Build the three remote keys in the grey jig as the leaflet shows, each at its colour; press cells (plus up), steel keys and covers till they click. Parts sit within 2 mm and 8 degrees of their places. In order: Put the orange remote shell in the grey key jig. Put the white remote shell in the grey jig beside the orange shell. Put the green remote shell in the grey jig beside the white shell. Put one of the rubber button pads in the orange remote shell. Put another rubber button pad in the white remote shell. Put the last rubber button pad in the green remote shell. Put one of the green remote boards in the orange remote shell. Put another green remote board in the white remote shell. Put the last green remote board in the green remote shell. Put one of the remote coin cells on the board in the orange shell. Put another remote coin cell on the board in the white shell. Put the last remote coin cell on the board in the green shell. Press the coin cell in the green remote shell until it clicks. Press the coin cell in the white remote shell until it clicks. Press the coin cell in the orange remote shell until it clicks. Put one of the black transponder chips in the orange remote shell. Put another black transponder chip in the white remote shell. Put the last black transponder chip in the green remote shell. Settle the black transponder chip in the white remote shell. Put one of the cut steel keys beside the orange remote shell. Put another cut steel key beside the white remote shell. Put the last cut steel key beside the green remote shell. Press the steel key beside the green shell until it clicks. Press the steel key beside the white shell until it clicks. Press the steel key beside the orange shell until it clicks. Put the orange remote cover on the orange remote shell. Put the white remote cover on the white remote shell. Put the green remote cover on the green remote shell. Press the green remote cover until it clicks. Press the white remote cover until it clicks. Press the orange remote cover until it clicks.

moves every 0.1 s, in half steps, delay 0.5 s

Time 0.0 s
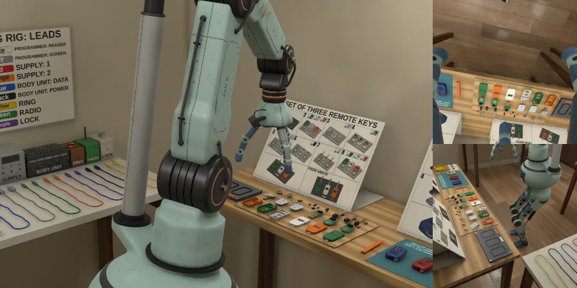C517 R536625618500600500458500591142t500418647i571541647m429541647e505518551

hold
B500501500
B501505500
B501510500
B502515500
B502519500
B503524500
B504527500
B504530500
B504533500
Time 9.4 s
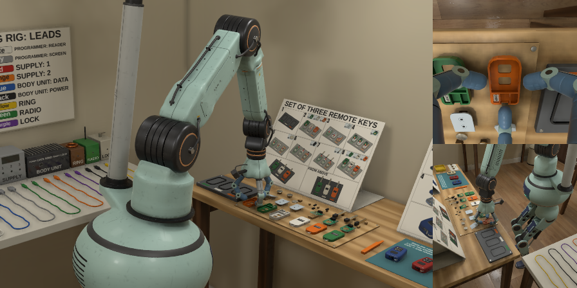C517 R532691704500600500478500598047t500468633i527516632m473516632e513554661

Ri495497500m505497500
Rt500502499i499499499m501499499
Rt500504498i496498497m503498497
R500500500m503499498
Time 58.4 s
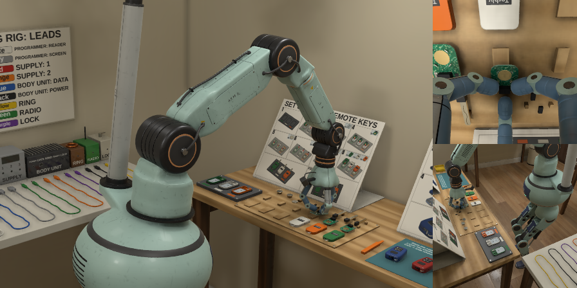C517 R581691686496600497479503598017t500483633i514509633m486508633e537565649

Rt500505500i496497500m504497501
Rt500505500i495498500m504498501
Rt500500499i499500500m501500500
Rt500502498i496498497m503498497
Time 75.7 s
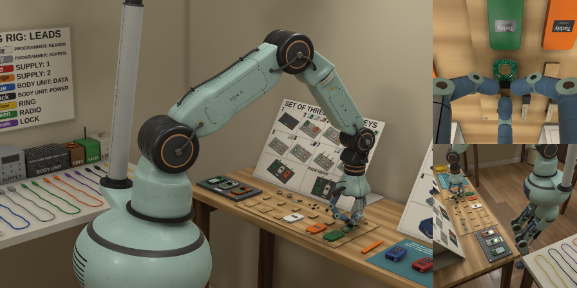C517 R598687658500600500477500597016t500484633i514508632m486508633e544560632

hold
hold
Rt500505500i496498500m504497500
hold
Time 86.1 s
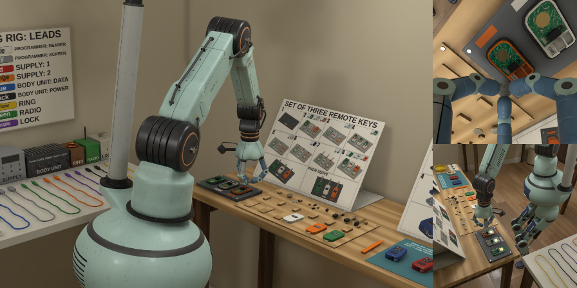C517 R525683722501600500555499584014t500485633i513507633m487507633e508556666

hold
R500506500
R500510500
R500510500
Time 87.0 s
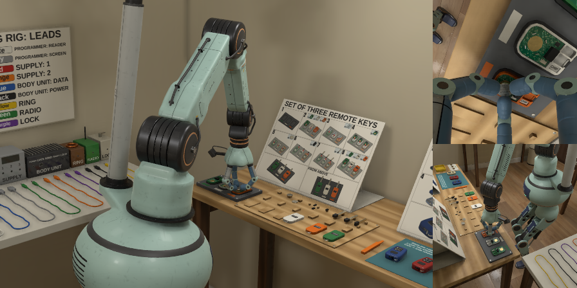C517 R519688722500600500573500568014t500485633i513507633m487507633e505558668

Rt500501500i499500500m501500500
Rt500498500i502501500m498501500
Rt500496500i503502500m497502500
hold
Rt500498500
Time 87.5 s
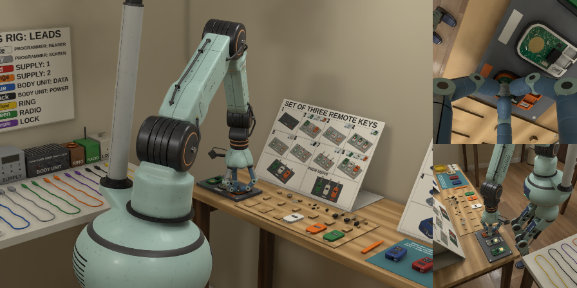C517 R519689722500600500573500568014t500485633i513507633m487507633e505558669

hold
hold
R500496500
R500488500
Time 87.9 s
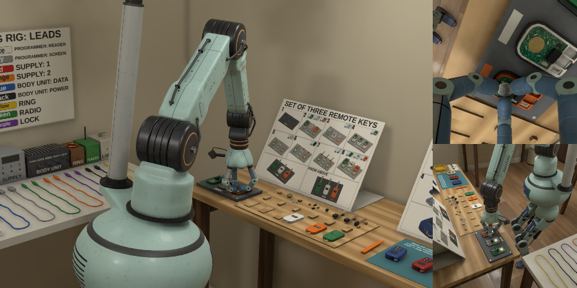C517 R519689722500600500573500568018t500482633i515508633m485508633e505558669

R513478500
R537466498
R569468492
R600476489
R618490488
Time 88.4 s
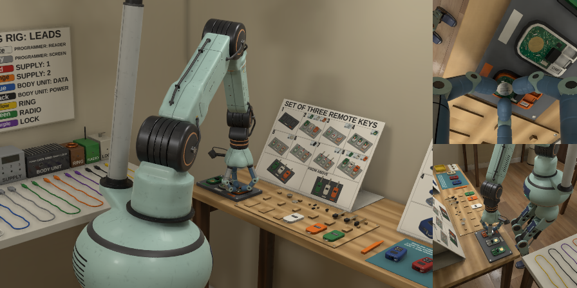C517 R519688722500600500573500568021t500481633i516509633m484509633e505558669

R623500489
R612510490499502498500
R592518491
R563522494
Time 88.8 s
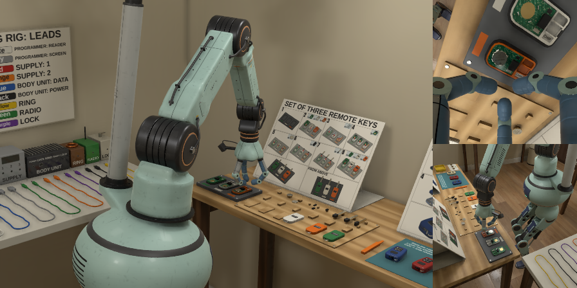C517 R530682721500600500573500568021t500481633i516509633m484509633e508555665

R530522496
R510516500
hold
hold
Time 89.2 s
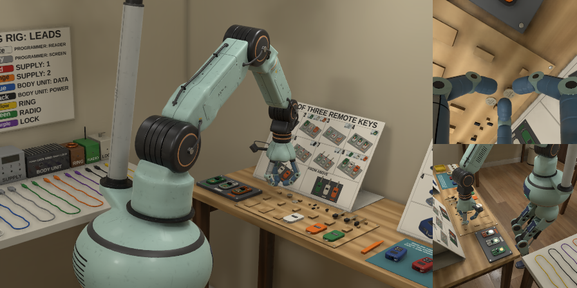C517 R555682718499600500574500568021t500481633i516509633m484509633e520561662

hold
hold
R500508500
R500518500
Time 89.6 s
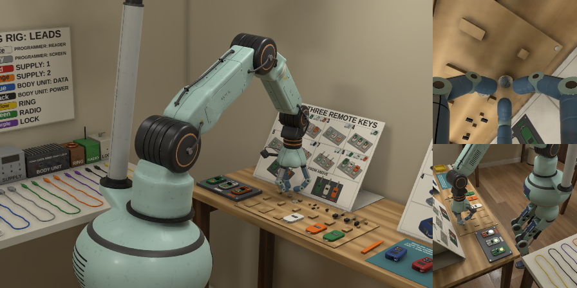C517 R561686718500600500574500568021t500481633i516509633m484509633e524567663

R500518500
R500516500
R500512500
R500508500
hold
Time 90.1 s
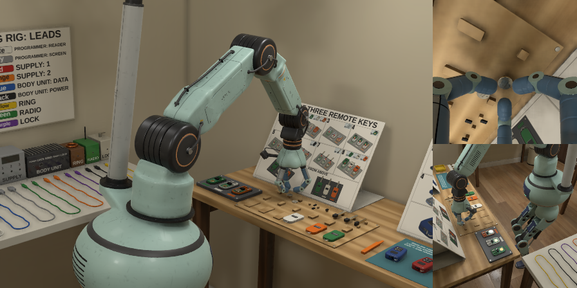C517 R561687718500600500574500568021t500481633i516509633m484509633e524567663

hold
hold
Rt500506500i495497500m505498500
hold
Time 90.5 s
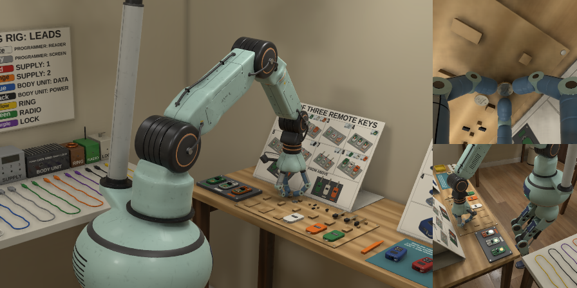C517 R561691718500600500574500568021t500481633i516509633m484509633e525569664

Rm505497500
Rt500500499i499500499m501499499
Rt500502498i497498497m503498497
hold
R500496500
R500488500
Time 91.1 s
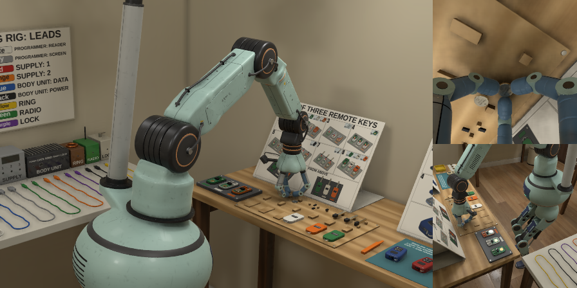C517 R561691718500600500574500568014t500485633i514508633m487508633e525569664

R485478504
R462468511
R433466519
R406474528
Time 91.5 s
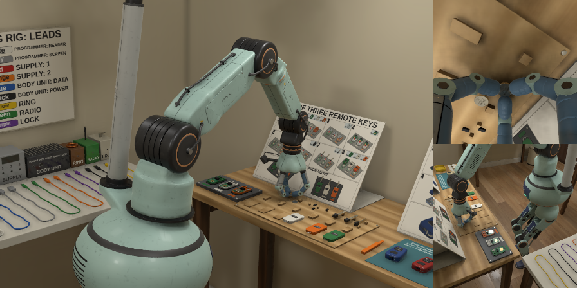C517 R561691718500600500574500568014t500485633i513507633m487507633e525569664

R392484533
R386490532
R385496533
R386502532
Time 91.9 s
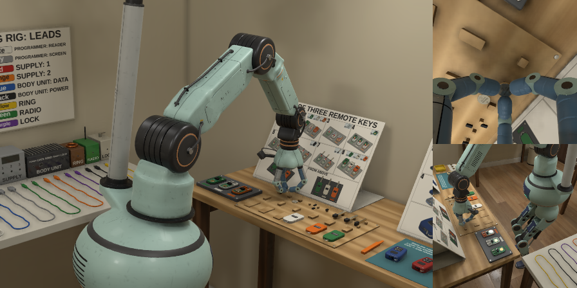C517 R557686719500600500574500568014t500485633i513507633m487507633e522566664

R397510529
R411516527
R439518517
R469518510
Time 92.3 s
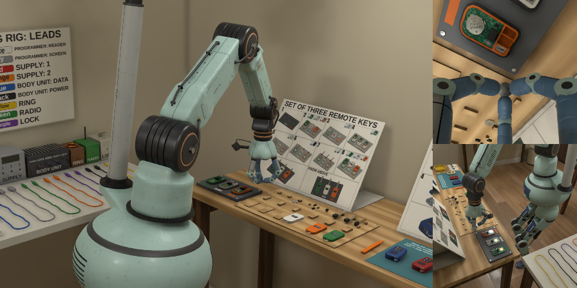C517 R535682725501600500574500568014t500485633i513507633m487507633e511559667

R490514503
hold
R500500500501498502500
hold
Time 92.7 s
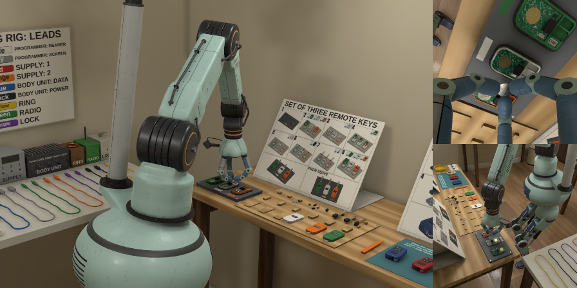C517 R513684732501600500574500568014t500485633i513507633m487507633e500560672

hold
hold
R500506500
R500512500
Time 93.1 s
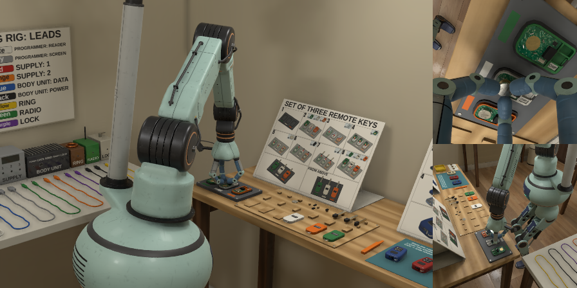C517 R509687733501600500574500568014t500485633i513507633m487507633e498561674

R500512500
R500508500
hold
hold
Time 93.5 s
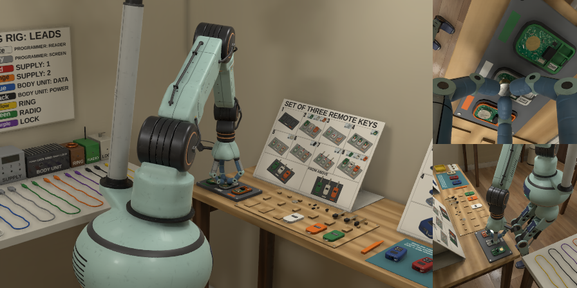C517 R509687733500600500573500568014t500485633i513507633m487507633e498561674

hold
Rt500501499i499499499m501499499
Rt500499500i499500500m501500500
Rt500498500i502501500m498501500
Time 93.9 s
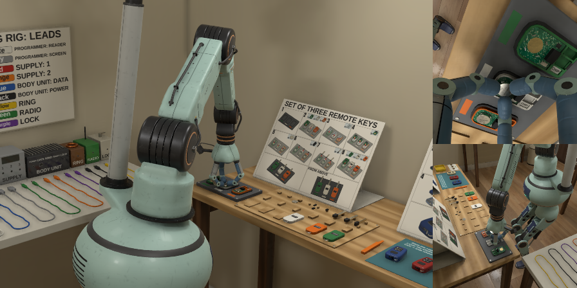C517 R509689733500600500573500568014t500485633i513507633m487507633e498563674

Rt500497500i503502500m497502500
Rt500497500
hold
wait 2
R500496500
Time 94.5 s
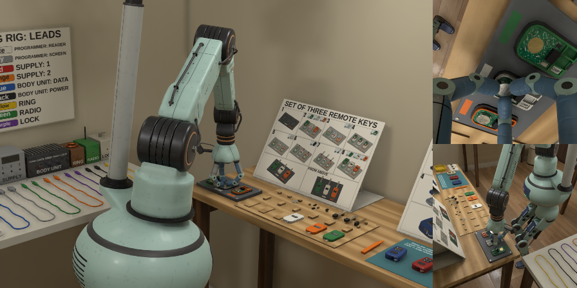C517 R509689733500600500573500568015t500484633i513507633m487508633e498563674

R500488500
R513480494500492500500
R538470484500476500500
R562470472500460500500
R581478464499448498500
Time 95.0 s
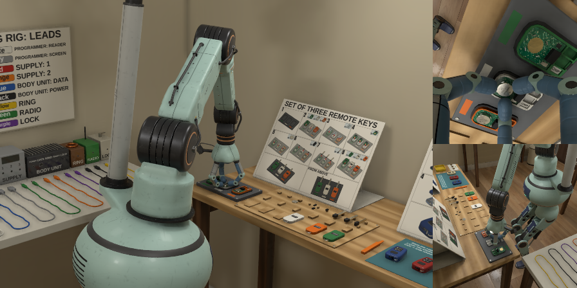C517 R509689733500600500573500568021t500481633i516509633m484509633e498563674

R592488460499440498500
R595494460500436500500
R593500459500434500500
R595502458499430498500
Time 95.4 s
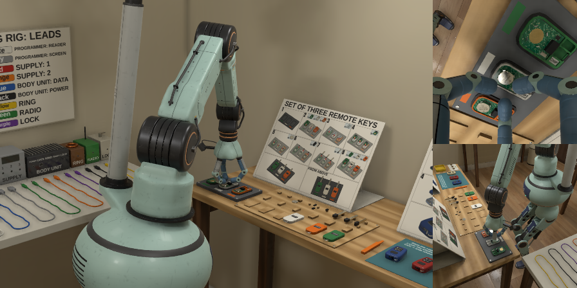C517 R512685732500600500567500574021t500481633i516509633m484509633e500560672

R593504459499430498500
R592508460499434498500
R587514461499440498500
R580518465499444498500
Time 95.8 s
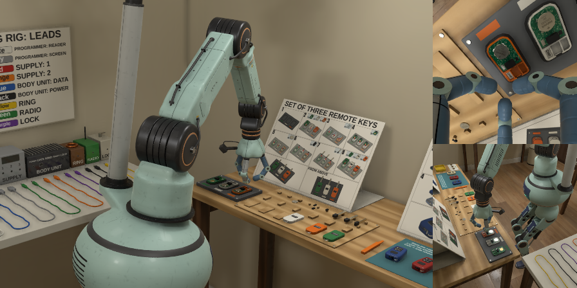C517 R528681724500600500536500593021t500481633i516509633m484509633e509557666

R558520476500456497500
R529520489500470497500
R509514495499484498500
R502506499500494500500
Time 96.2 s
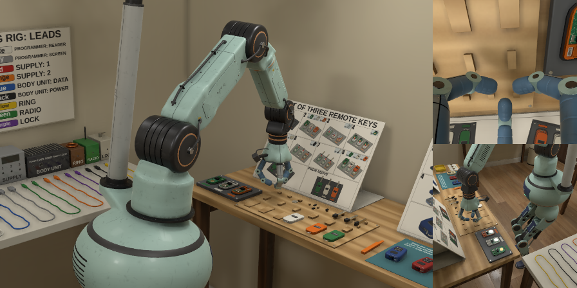C517 R551682714499600500480500598021t500481633i516509633m484509633e520559661

R500500500500498500500
hold
hold
R500514500
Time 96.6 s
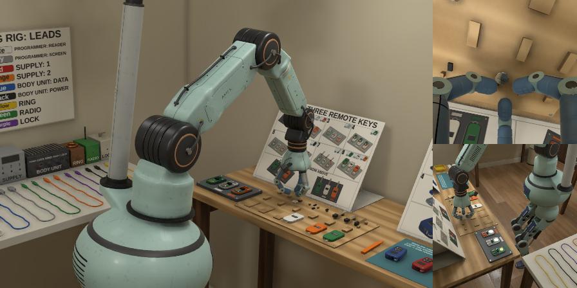C517 R563686709500600500450500587021t500481633i516509633m484509633e526563659

R500524500
R500524500
R501516502
R500512500
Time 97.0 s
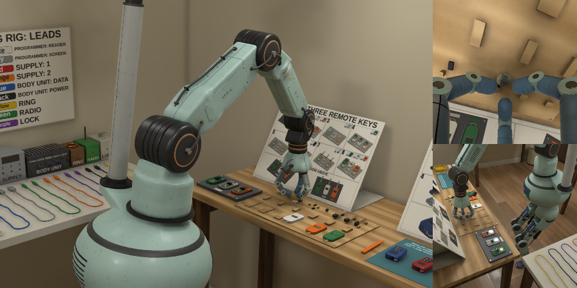C517 R564687708500600500446500584021t500481633i516509633m484509633e527563659

R500508500
hold
hold
hold
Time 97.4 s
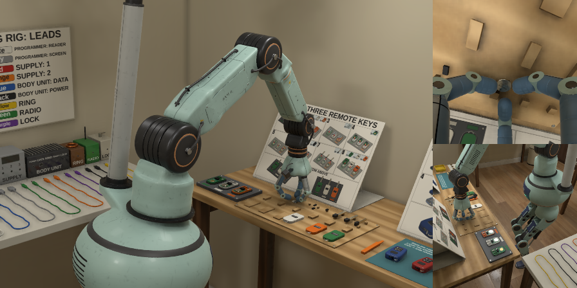C517 R564690708500600500446500584021t500481633i516509633m484509633e527566660

Rt500506500i495498500m504497500
hold
Ri495497500m505497500
Rt500500499i499499499m501500499
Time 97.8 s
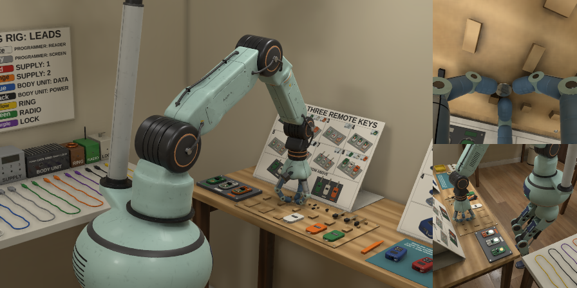C517 R564693708500600500446500584021t500481633i516509633m484509633e528567660

Rt500502498i497498497m503499497
hold
R500496500t500502499m503499498
R500488500
R488478507500496500500
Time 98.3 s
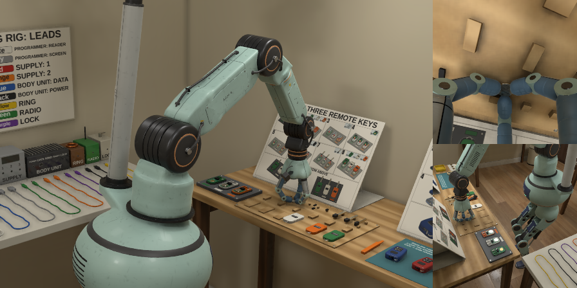C517 R564692708500600500446500584014t500486633i513508633m487507633e528567660

R464470519500490500500
R439470533500484500500
R419474544500478500500
R407482548500474500500
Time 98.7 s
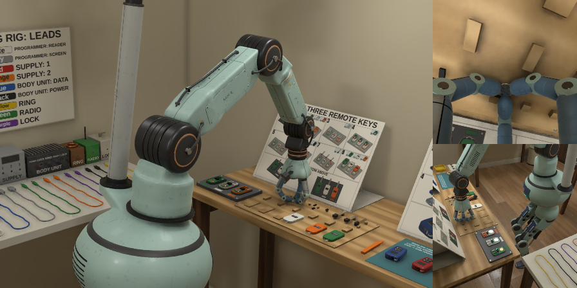C517 R564692708500600500446500584014t500485633i513508633m487508632e528567660

R404486551500472500500
R404490551500472500500
R406492552501472502500
R404496551500470503500
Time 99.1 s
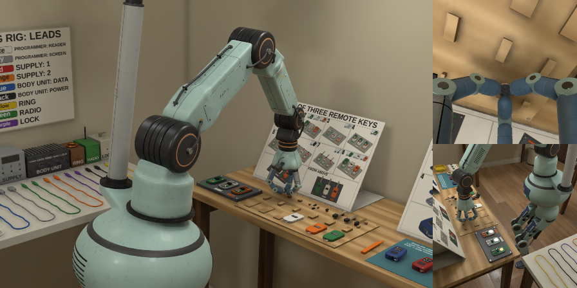C517 R555686714500600500439500579014t500485633i513508633m487508632e523562661

R404498551498470501500
R406500552500470500500
R406502552501472502500
R412508547501476502500
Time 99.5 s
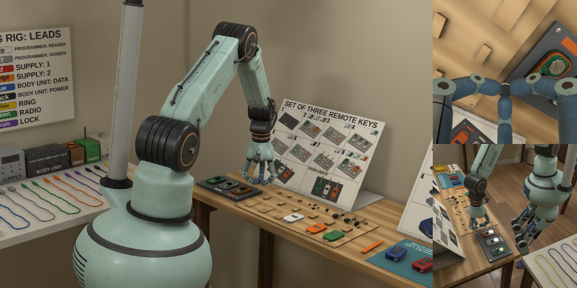C517 R537683723501600500425501566014t500485633i513508633m487508632e512560666

R422512541501478502500
R443516529500482500500
R472516516500488500500m502498499
R489514506501494502500
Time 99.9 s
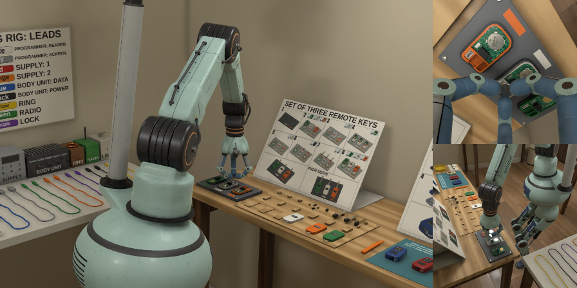C517 R513683736500600499411501545014t500485633i513508632m487508632e501561672

hold
hold
hold
R500506500
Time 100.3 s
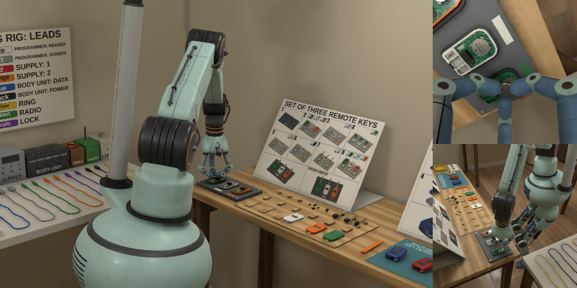C517 R499685744501600499405501531014t500485633i513508632m487508632e492566678

R502510499
R502510499
R500508500
hold
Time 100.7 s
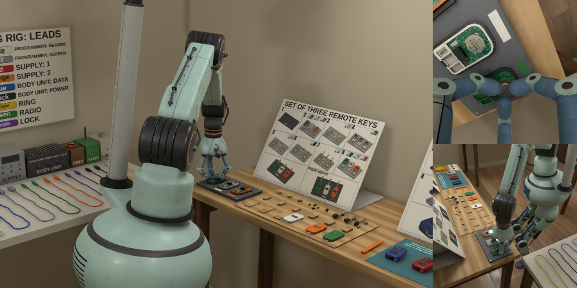C517 R498687745500600500405500530014t500485633i513508632m487507633e492567679

R500502500
hold
hold
Rt500501499i499499499m501499499
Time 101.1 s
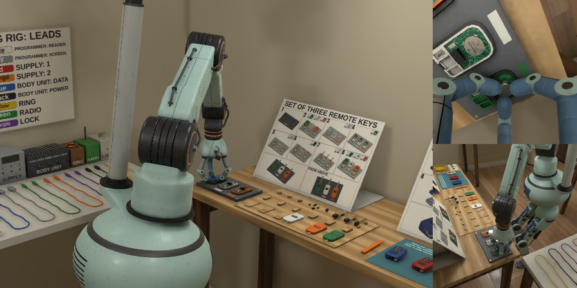C517 R498688745500600500405500530014t500485633i513508632m487507633e492568679

Rt500501500i499500500m501500500
Rt500498500i502501500m498501500
Rt500497500i503502500m497502500
Rt500496500
Ri502501500
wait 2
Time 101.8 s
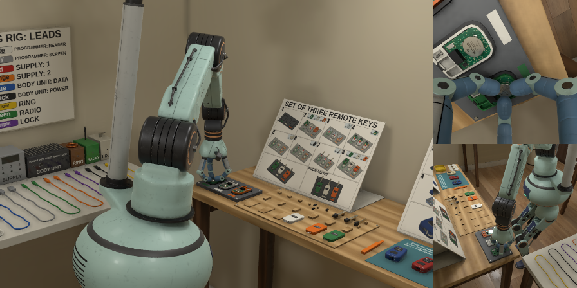C517 R498689745500600500405500530014t500485633i513508632m487507633e492569680

R500496500
R500488500
R504478499500512500500
R514468498500534500500
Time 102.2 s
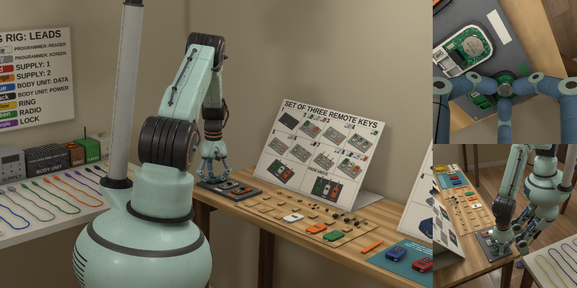C517 R498689745500600500405500530021t500481633i516510632m484509633e492569680

R528466500500556500500
R538470499500572500500
R544478497500580500500
R546484499500582500500
R541492500500576500500
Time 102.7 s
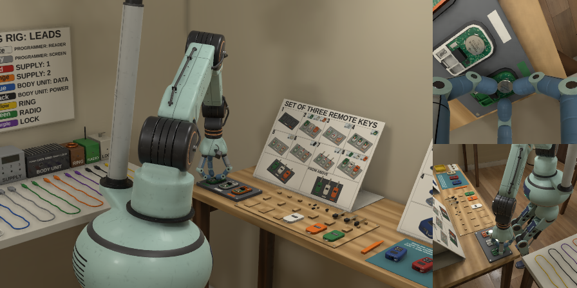C517 R499686745500600500406500533021t500481633i516510632m484509633e492567679

R533502499500566500500
R520506499500546500500
R507504499500522500500
hold
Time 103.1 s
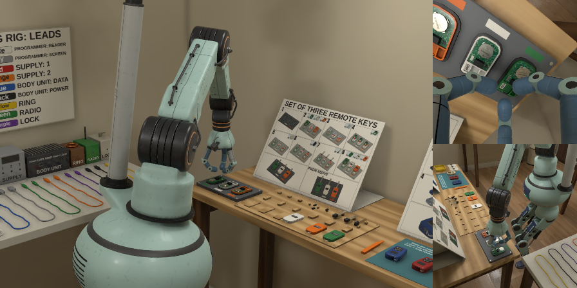C517 R505680744500600500428500569021t500481633i516510632m484509633e496564676

R500500500
hold
R493500501500490500500t500506500i496497500m505498500
R480502501500472500500
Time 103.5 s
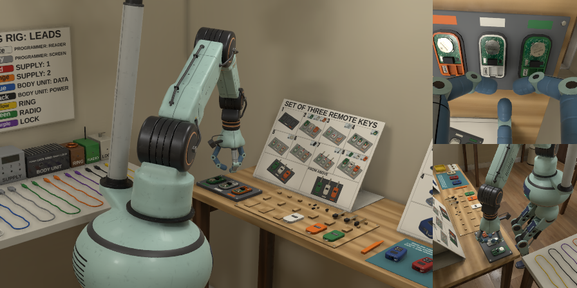C517 R513680744500600500476500597021t500481633i516510632m484509633e499565676

R470502501500456500500m505498500
R466504503500446500500t500505500i496498500m505497500
R467506501500440500500t500504500i496498500m504497500
R467508501500434500500t500504500i496498500m504497500
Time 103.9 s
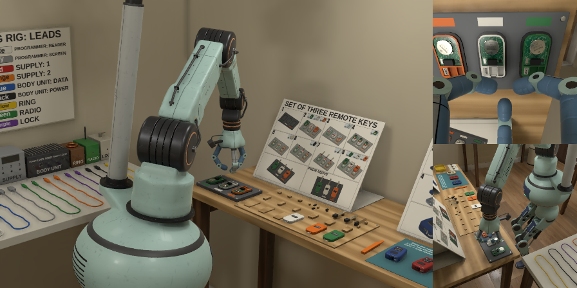C517 R513680744500600500477500597021t500481633i516510632m484509633e499565676

R467510501500432500500t500505500i496498500m505497500
R470512501500436500500t500505500i496498500m505497500
R474518500500442500500i496497500
R482524500500450500500t500501499i499499499m502499498
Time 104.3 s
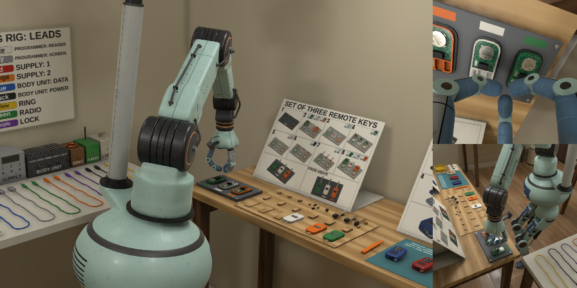C517 R507680744500600500446500584008t500489633i511507632m490506633e496564676

R490528500500466500500t500504497i496497497m505497496
R496524501
R500524500500498500500
R502530499
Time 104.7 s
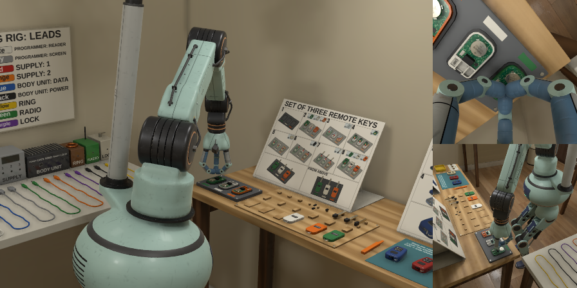C517 R500683745500600500412500548000t500493634i508505633m493504634e493565677

R502530499t500506496i493496495m508495494
Rt500512493i486492489m515490488
Rt500516488i480488482m521486480
hold
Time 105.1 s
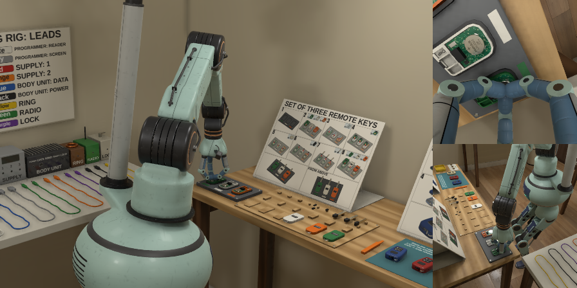C517 R498688745500600500404500530000t500493633i507504633m494504634e492568679

R500512497
R500490497
R511476485
R535474463t500516488i480489481m521487480
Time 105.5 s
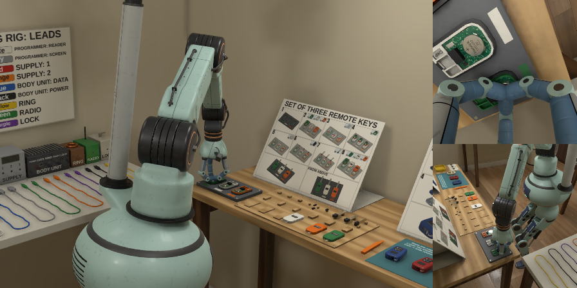C517 R498689745500600501404500529000t500495631i506504631m495505631e492569680

R549486449
R547502450m521487479
R533512465t500516487
R516518484
